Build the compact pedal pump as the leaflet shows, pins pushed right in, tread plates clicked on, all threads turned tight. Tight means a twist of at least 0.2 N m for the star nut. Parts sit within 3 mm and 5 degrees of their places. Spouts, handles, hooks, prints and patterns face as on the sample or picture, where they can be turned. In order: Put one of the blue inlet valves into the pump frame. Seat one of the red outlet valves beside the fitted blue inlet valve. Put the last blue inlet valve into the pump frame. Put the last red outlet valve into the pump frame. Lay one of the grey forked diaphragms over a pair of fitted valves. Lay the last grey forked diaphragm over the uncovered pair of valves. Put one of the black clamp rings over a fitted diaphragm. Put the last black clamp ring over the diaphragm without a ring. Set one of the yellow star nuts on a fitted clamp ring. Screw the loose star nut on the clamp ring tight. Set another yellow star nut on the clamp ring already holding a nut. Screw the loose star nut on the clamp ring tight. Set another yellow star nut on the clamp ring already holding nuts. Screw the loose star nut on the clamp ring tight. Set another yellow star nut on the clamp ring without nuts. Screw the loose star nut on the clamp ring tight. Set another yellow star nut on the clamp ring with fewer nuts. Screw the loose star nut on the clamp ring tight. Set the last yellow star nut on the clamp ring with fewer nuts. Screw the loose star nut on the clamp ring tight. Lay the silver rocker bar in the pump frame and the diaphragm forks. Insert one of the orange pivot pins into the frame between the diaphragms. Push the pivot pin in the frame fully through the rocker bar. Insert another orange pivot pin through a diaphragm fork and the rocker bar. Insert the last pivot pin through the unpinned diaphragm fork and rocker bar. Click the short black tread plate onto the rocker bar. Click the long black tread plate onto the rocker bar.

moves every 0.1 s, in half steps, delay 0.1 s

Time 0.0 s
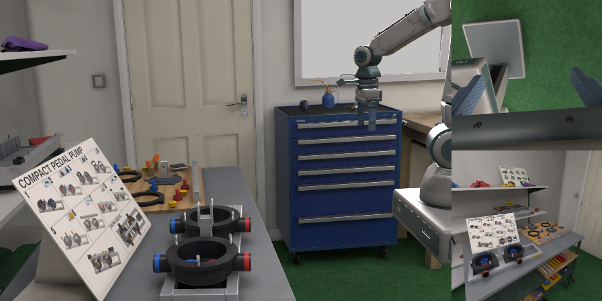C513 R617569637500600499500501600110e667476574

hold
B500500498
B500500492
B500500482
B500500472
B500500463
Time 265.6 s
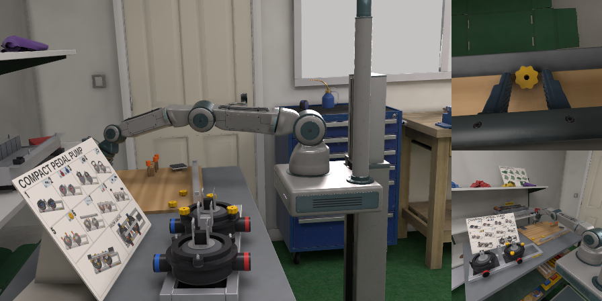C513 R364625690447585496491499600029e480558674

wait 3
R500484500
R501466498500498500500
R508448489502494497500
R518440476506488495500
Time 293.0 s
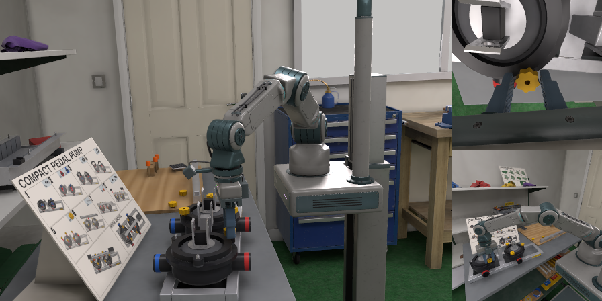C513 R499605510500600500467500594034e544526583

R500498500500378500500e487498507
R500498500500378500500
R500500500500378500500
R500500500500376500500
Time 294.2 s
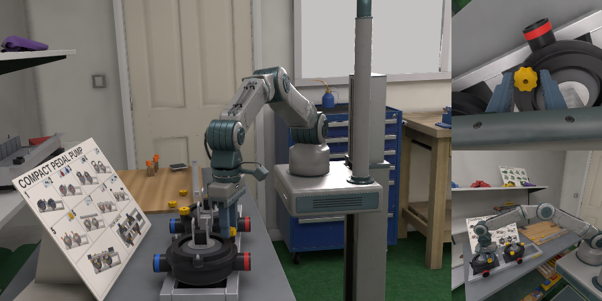C513 R499605510500600501481501402034e531526589

R500500500500384500500
R499500502500426500500
R502500501500470500467
hold
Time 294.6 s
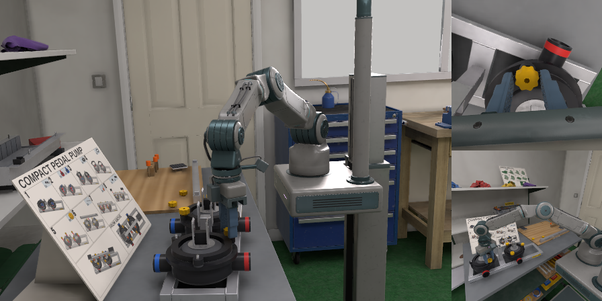C513 R499605510500600500545500411034e529526590

hold
hold
R499500502500510500500
R499500502500550500500
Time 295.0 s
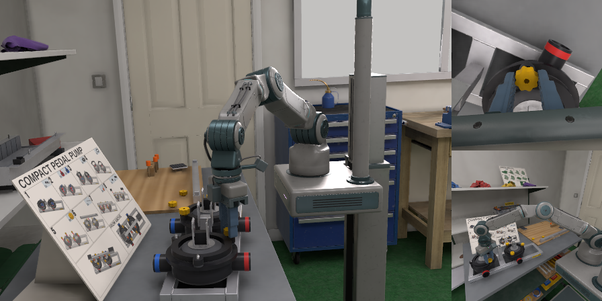C513 R499605510500600500544500410028e529526590

R500500500500592500500e522494491
R500500500500616500500
R500500500498622499500
R501500498498624499500
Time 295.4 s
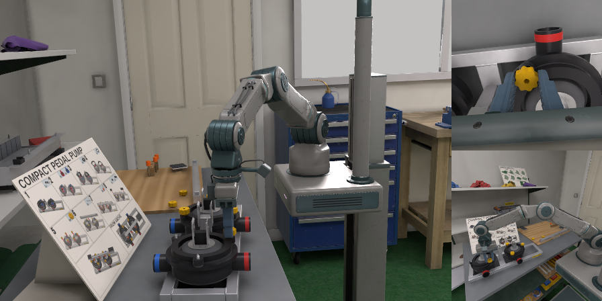C513 R499605510500600501472501404028e533525588

R501500498498624499500
R501500498500622500500
R500500497499622502500
R501500496499622502500
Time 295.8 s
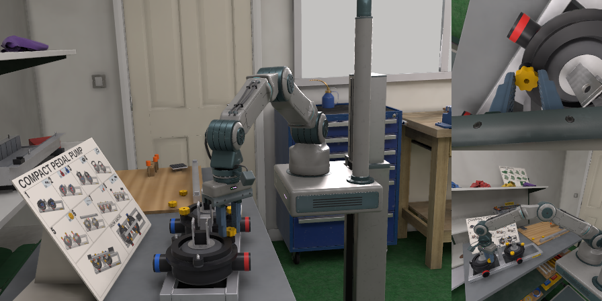C513 R499605510500600501408501460028e537525587

R499500494499624502500
R498498496499624502500e527502488
R498498496499622502500
R498498496499622502500
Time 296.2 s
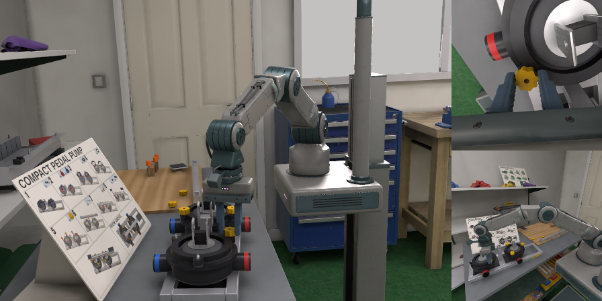C513 R499605510500600501411500545028e541525584

R498498496499622502500
R498498496499624502500
R497498498499624502500
R497498498499622502500
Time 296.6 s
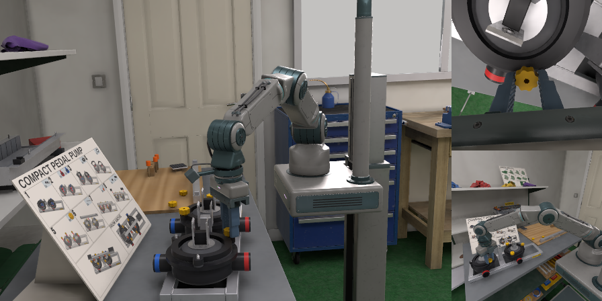C513 R500605510501600501477499597028e545526582

R497498498499622502500
R497498498499624502500e524510485
R497498500499624502500
R497498500499622502500
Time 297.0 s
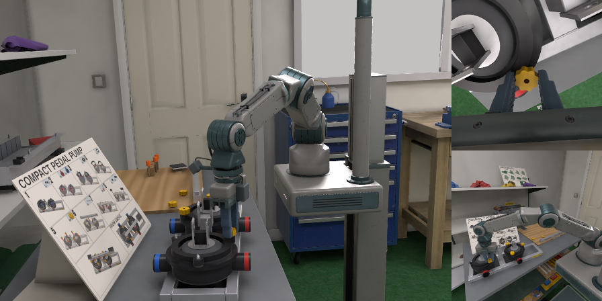C513 R499605510501600500560500580028e549528580

R499498502500622500500
R499498502500624500500
R499498502500624500500
R500498503500622500500
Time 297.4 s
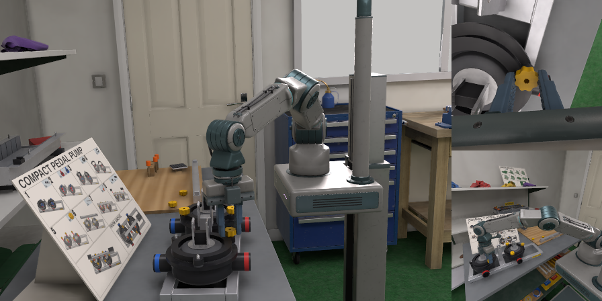C513 R499604509500600500600500506028e552530578

R500498503500614500500
R502498504500574500500e516510492
R502498504500530500500
hold
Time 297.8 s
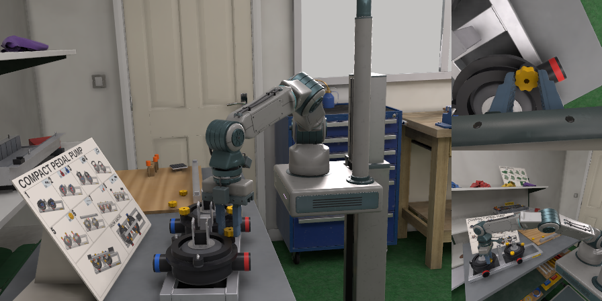C513 R499604509500600500588500453028e555532577

hold
R503498502502500501510
R503498502502500501505
R502498501500490500500
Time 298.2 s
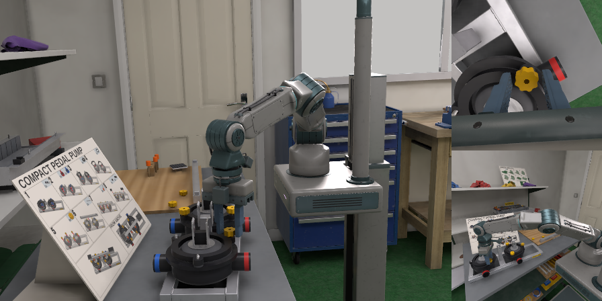C513 R499604510500600500588500452034e555532577

R499500502500450500500
R499500502500408500500
R500500500500382500500
R500500500500378500500
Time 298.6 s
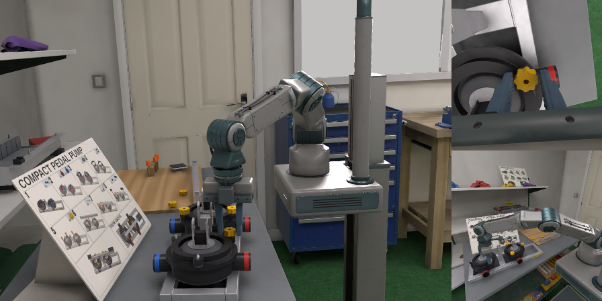C513 R499604510500600500600500505033e553530578

R500500500500376500500
R499498502500378500500
R499498502500378500500
R499500502500378500500
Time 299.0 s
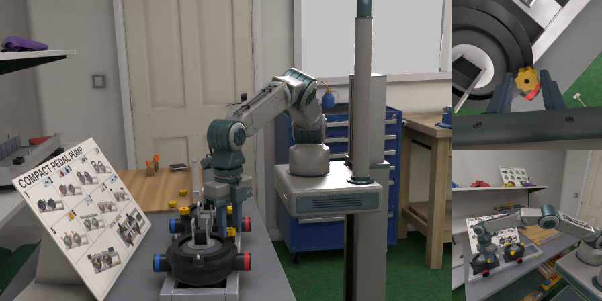C513 R499604510500600500561500579033e549528580

R500500500500376500500
R500500500500376500500e487496507
R500500500500378500500
R500500500502378501500
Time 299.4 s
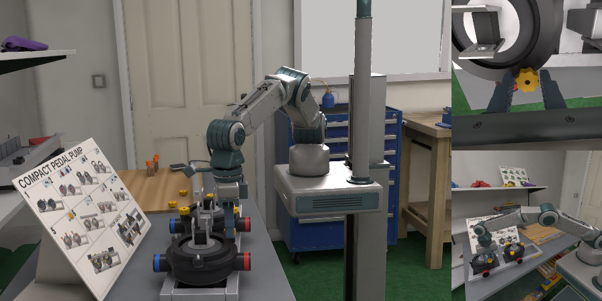C513 R499605510500600500478500598033e546526582

R499498502502378501500
R499498502500376500500
R500500500500376500500
R499500502500378500500
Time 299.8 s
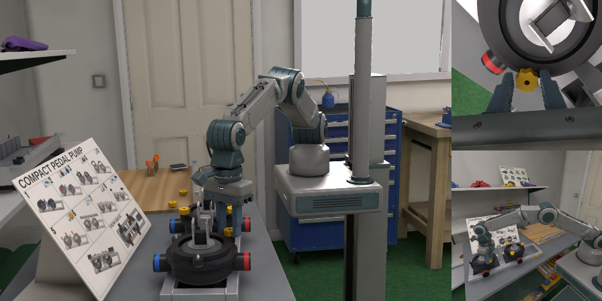C513 R499605510500600500411500545033e541525584

R500500500500378500500
R500498500500378500500
R500498500500378500500
R499500502502378501500
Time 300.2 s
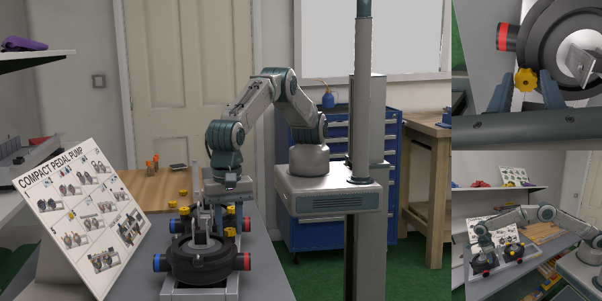C513 R499604510500600500408500461033e536525587

R499500502500376503500
R499500502500376500500e487498507
R500498500500378500500
R500500500500378500500
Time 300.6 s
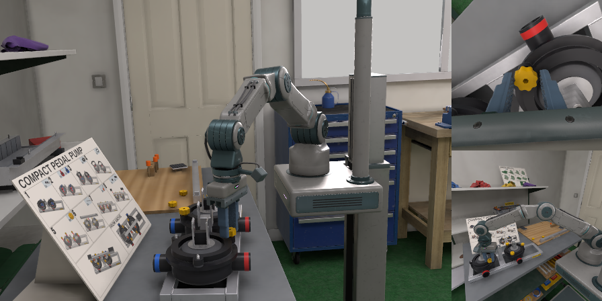C513 R499604510500600500470500404033e533525588

R500500500500378500500
R499500502500386500500
R500500500500426500500
R500500500500470500467
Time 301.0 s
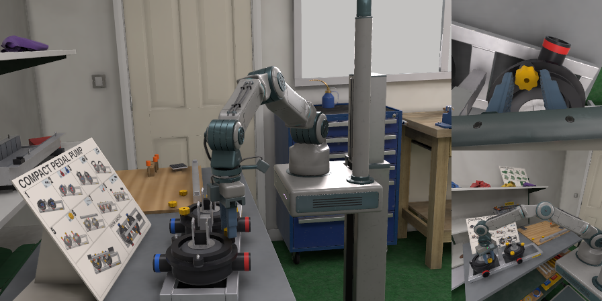C513 R499605510500600500543500410033e529526590

hold
hold
hold
R500500503500508500500
R502500501500548500500
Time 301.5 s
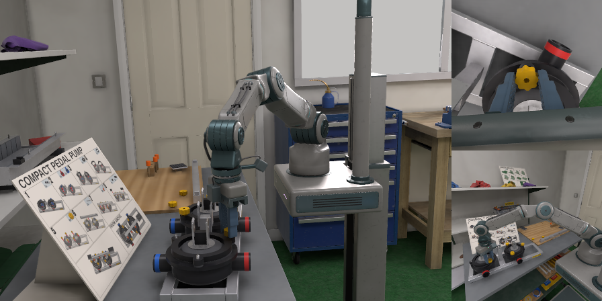C513 R499605510500600500545500411028e529526590

R502500501500590500500
R502500501500614500500
R502500501500620500500
R501500498500620500500
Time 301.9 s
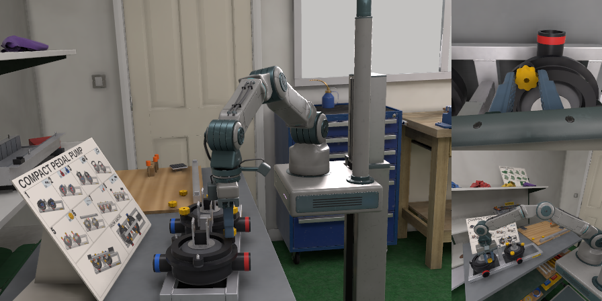C513 R499605510500600500484500401028e532525588

R501500498500620500500
R501500498498620499500
R501500496498620499500
R501500496498620499500
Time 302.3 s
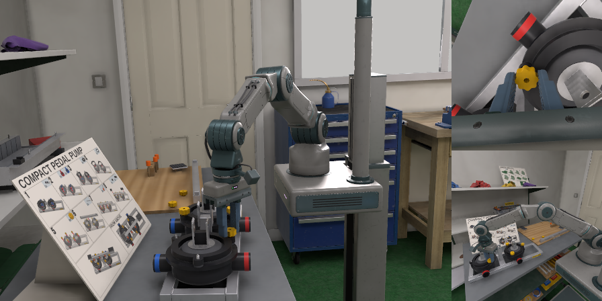C513 R499605510500600501415500448028e536525587

R499500494498620499500e525504487
R499500494498620499500
R499500494497620500500
R498500493497620500500
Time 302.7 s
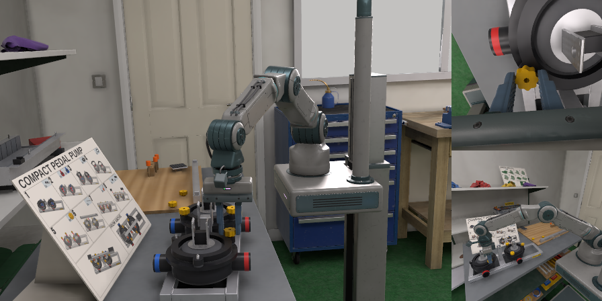C513 R499605511500600501404500530028e541525584

R496500495497620500500
R496500495499620502500
R496500495499620502500
R495500496499620502500
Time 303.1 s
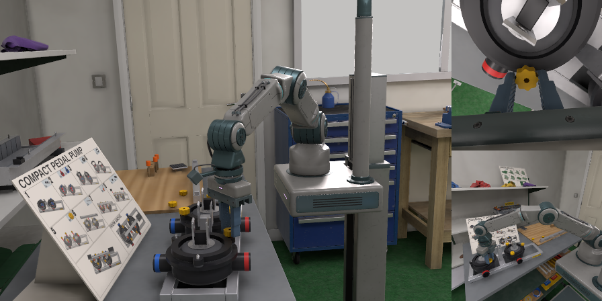C513 R500605510500600501459499591028e545526582

R497500498499612502500
R497500498499574502500
R496500499499530502500
hold
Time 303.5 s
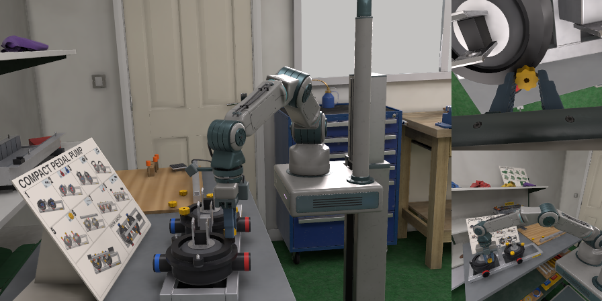C513 R500605510501600501522499597028e547527581

hold
R496500499499544502500
R496500499499590502500e520508490
R497500500499612502500
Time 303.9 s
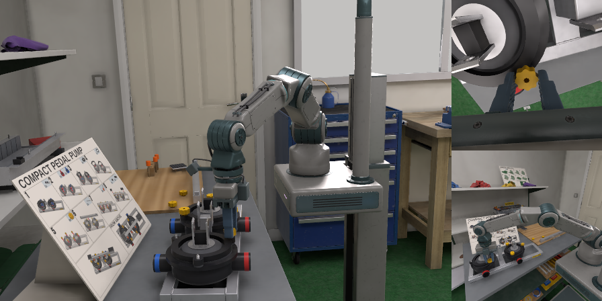C513 R500605510501600501542499591028e549528580

R497500500499614502500
R498500503499614502500
R498500503499608502500
R498500503502570501500
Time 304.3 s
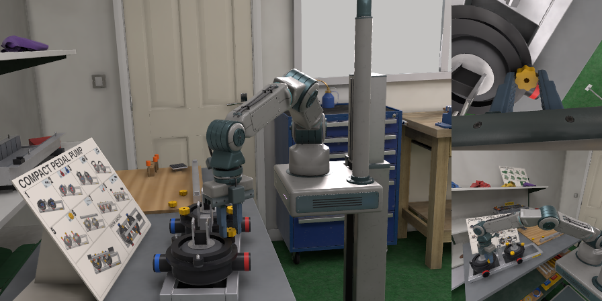C513 R499604509501600500594499533028e552529578

R499500504502530501500
hold
hold
R499500504502534501500
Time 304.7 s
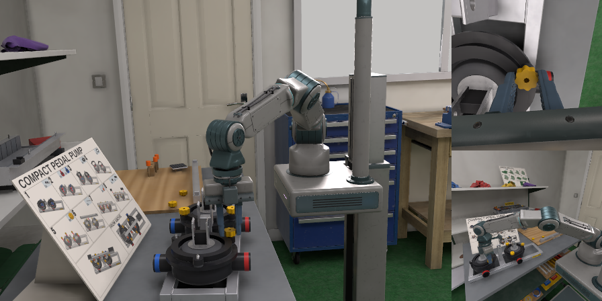C513 R499604509500600500599500512028e552530578

R499500504502568501500
R500500503502586501500
R502500504502582501500
R502500504502554501500
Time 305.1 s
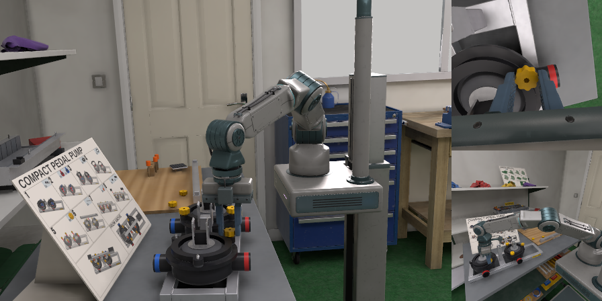C513 R499604509500600500595500469028e554531577

R502500504502524501500
hold
hold
R502500504503504500510
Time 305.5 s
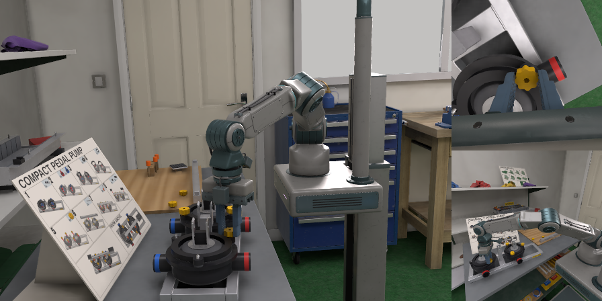C513 R499604509500600499589500454028e554531577

hold
hold
R500500500500500500500
hold
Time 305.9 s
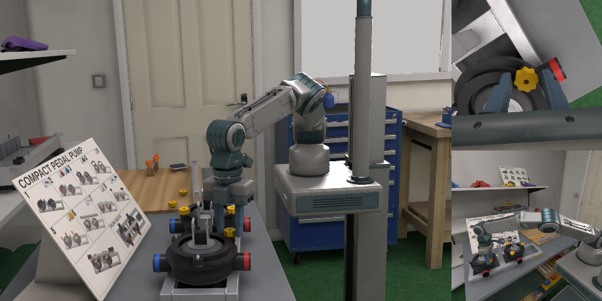C513 R499605510500600500588500453038e554531577

hold
R500482500
R500462503499498502500
R495438514499488502500
R493424530500478500500e503458520
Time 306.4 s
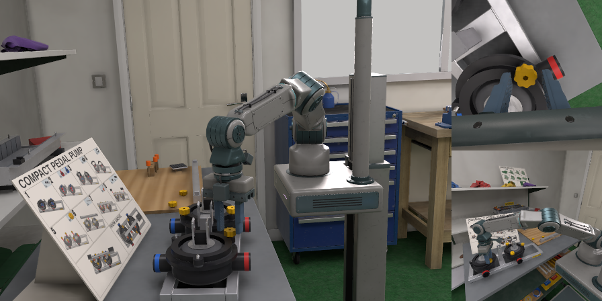C513 R499600510500600500589500454038e554528579

R482422554500468500500e509442532
R475430576500462500500
R470444595500458500500
R466456605503456500500
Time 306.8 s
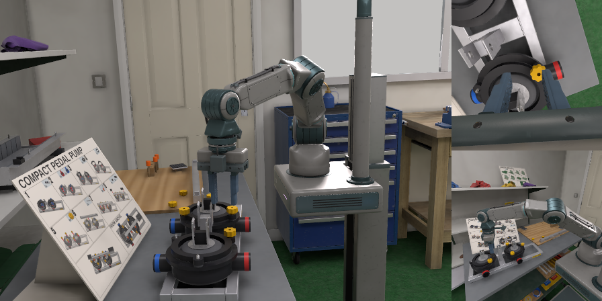C513 R495585522500600499597500476038e556514587

R463468608503454500500
R463474608500450500500
R463480610500448500500
R463484610502448501500
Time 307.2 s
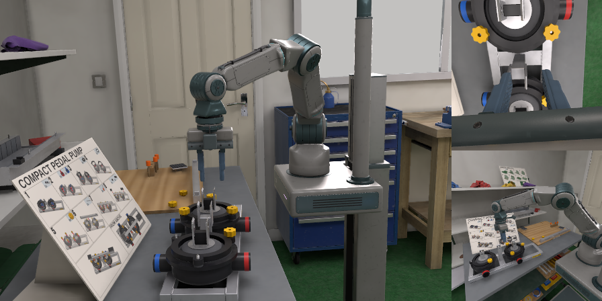C513 R488578544500600499600500510038e555500600

R461488611503448500500
R462490609501446498500
R462492612500444500500e486464557
R462494612500444500500
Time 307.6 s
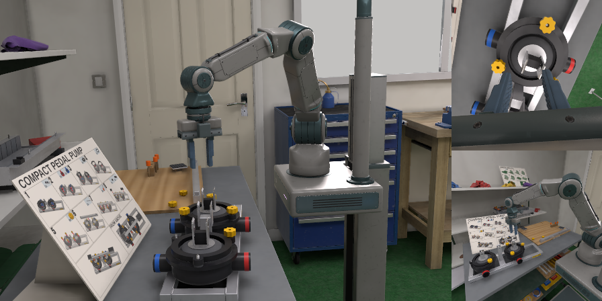C513 R480576567500600500589500546038e552492613

R463498610502444501500
R462500612502444501500
R462500612500444500500
R462500612501446498500
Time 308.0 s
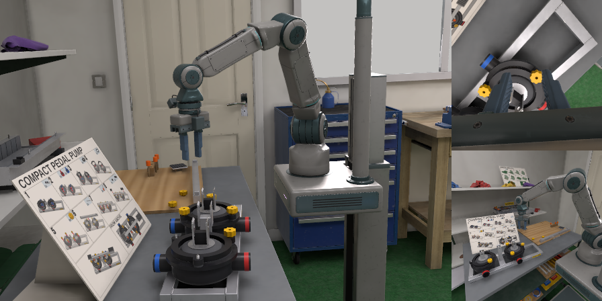C513 R473576590500600500564500577038e548487625

R462504612503446500500
R463506610502446501500
R463506610500446500500
R462506612500448500500
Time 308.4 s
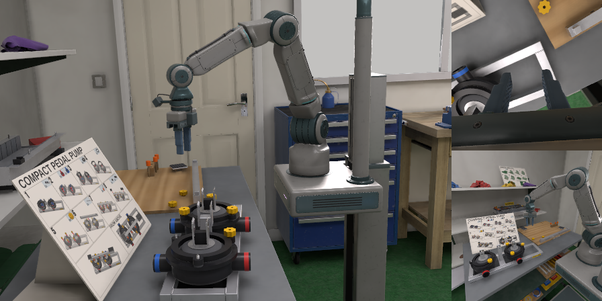C513 R465577613500600500530500595038e544484634

R462508612503450500500
R463510610502452501500e471504525
R463512610500454500500
R463514610500456500500
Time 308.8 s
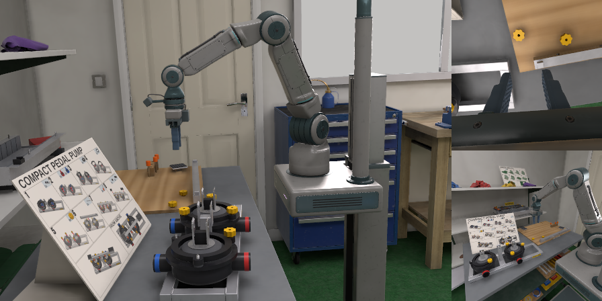C513 R458579636500600500496500600038e537485640

R464514603502462501500
R471514591502468501500
R479514564501476498500
R484512543501484498500
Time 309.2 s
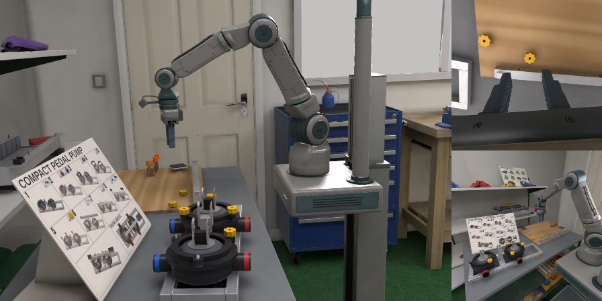C513 R451582656500600500470500596038e530487646

R491508521
hold
hold
hold
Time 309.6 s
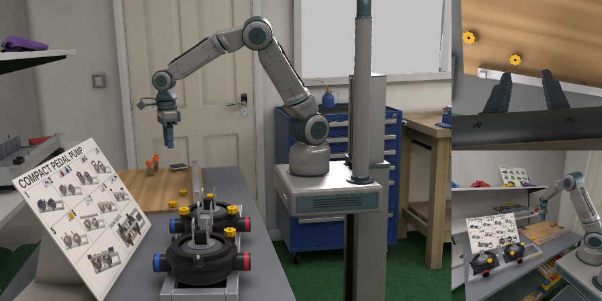C513 R450583659501600500466500594038e529488646

B499500500
B493500499
B482500496
B468500493
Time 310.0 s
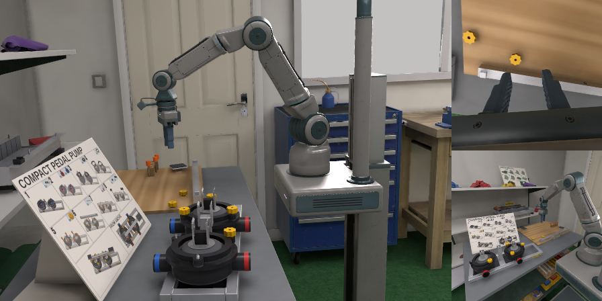C513 R451583660501600500466500594038e531488647

B455500490
B445501488
B438501486
R502498501 B435501486
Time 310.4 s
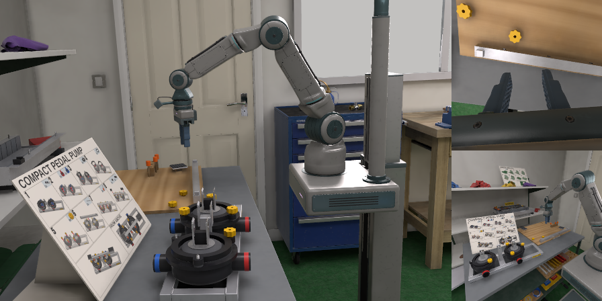C513 R470583665501600500469500595038e552488649

B434501488
B436501487
B440501488
B448501489
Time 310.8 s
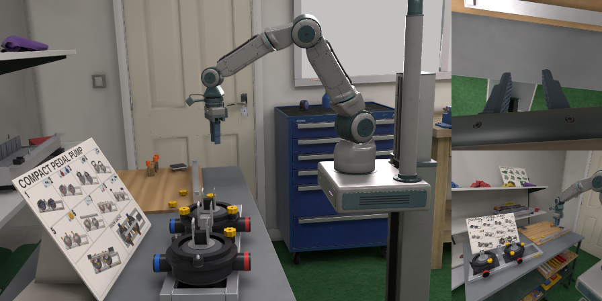C513 R497583670500600500473500596038e578488652

B459500492
B471500494
B485500497
B496500501
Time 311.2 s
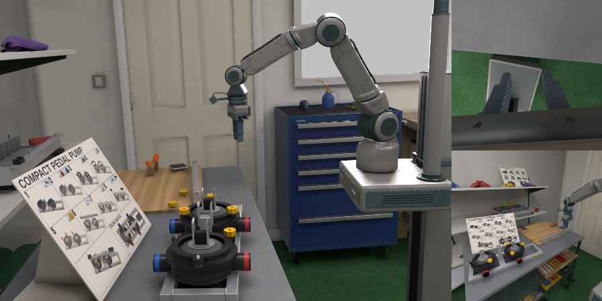C513 R513583673500600500475500597038e591488652

B502500509
B504500520
B505500532
R501500498 B505500543
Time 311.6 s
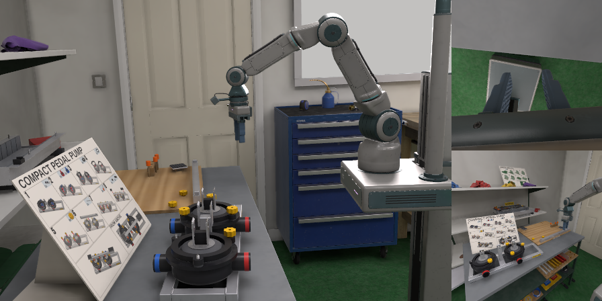C513 R512583668500600500472500596038e590488649

R500500497500498500500 B506500551
B507501559
B509501566
B510501573
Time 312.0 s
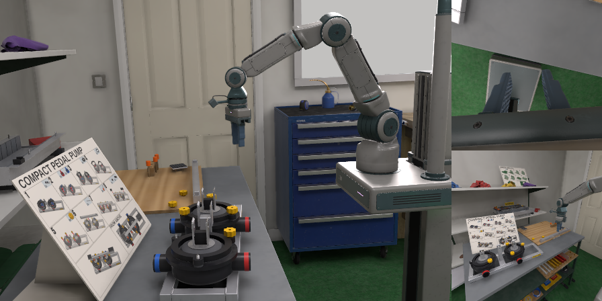C513 R511583647500600500457500590038e591488640

R501500498 B510501577
R501500498 B510501582
R501500498 B511501584
B512501586
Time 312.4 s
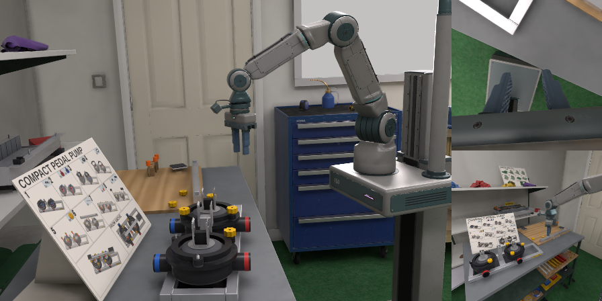C513 R514583615500600500438500578038e593488626

B512501585
B511501584
B510501581
B510501577
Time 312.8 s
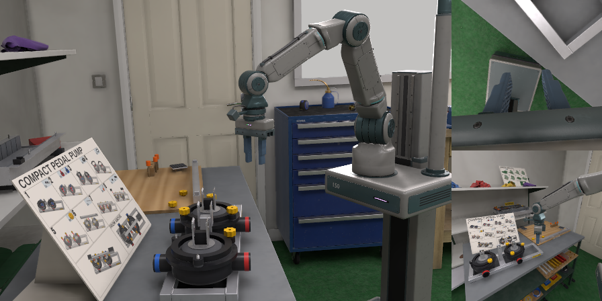C513 R524583583500600500421500561038e599488612

B509501572
B508501565
R499500502 B507501557
B507501549
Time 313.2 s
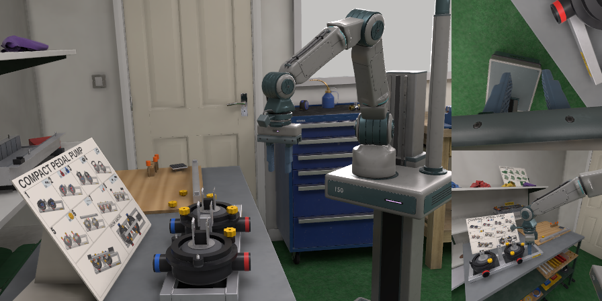C513 R539583559500600501410500544038e606488603

B506501540
R499500502 B504501530
B502501519
B501501509
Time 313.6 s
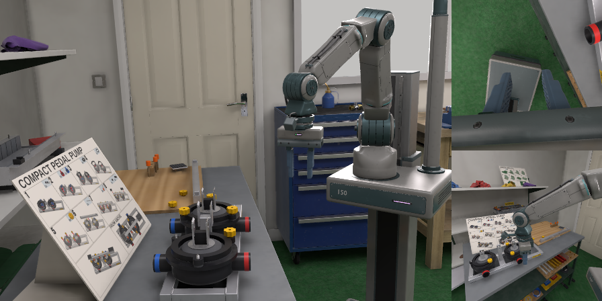C513 R549583547500600501406500534038e610488599

R499500502 B502501499
R497500500 B505500487
B510500474
R497500500500502500500 B515500461
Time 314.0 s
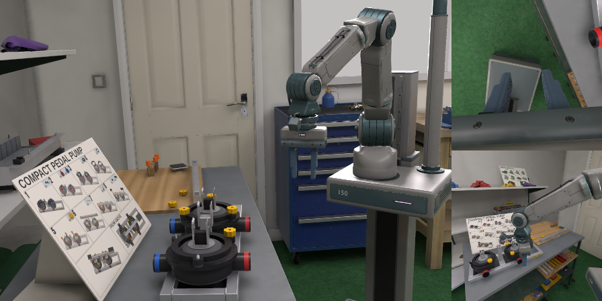C513 R547583547500600500406500535038e607488598

B519500450
R499500502 B523499440
B526499431
B529498423
